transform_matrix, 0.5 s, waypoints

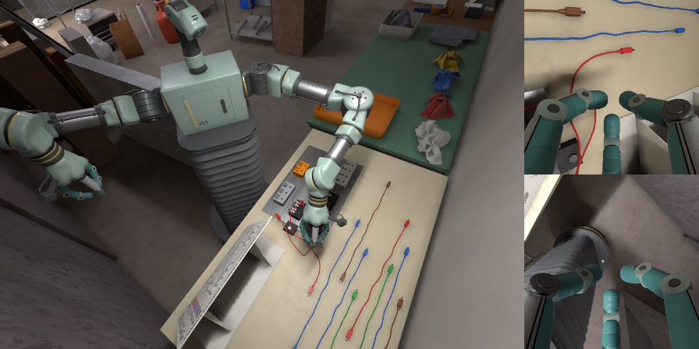R 365 -372 428, 0 0 -100, -65 -76 0, 23, tips 0 -20 147, 17 9 146, -17 9 146. L 597 219 137, 49 -23 -84, 76 -35 54, 18, tips 0 18 146, 14 -5 145, -16 -9 147. Base. Camera 856 47 947, -59 8 -80, 27 96 -10
right matrix: 0.764 -0.646 -0.002 0.365 -0.646 -0.764 0.005 -0.372 -0.005 -0.002 -1.000 0.428; gripper: 0.023; thumb: 0.000 -0.020 0.147; index: 0.017 0.009 0.146; middle: -0.017 0.009 0.146
left matrix: 0.424 0.761 0.490 0.597 0.905 -0.355 -0.233 0.219 -0.004 0.543 -0.840 0.137; gripper: 0.018; thumb: 0.000 0.018 0.146; index: 0.014 -0.005 0.145; middle: -0.016 -0.009 0.147
base: 0.000 0.000 0.000

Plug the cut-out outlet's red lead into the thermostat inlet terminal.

right matrix: 0.764 -0.645 -0.002 0.365 -0.645 -0.764 0.005 -0.371 -0.005 -0.003 -1.000 0.428; index: 0.017 0.010 0.147; middle: -0.017 0.010 0.147
left matrix: 0.682 0.505 0.529 0.656 0.732 -0.468 -0.495 0.208 -0.002 0.725 -0.689 0.091; gripper: 0.019; index: 0.015 -0.008 0.146; middle: -0.015 -0.009 0.147
